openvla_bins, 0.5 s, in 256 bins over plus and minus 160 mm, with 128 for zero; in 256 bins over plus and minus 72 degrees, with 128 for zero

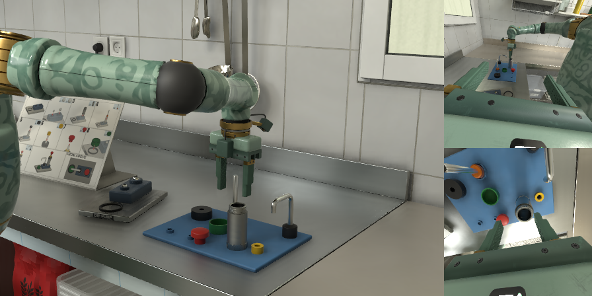R 27 87 1320, -2 97 25, 76 18 -63, 62. L -496 -195 1588, 80 22 -57, -61 30 -74, 110. Base. Camera 546, 1 -97 -24

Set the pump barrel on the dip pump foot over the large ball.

133 138 125 127 129 129 143 128 128 128 128 128 128 255 128 128 128
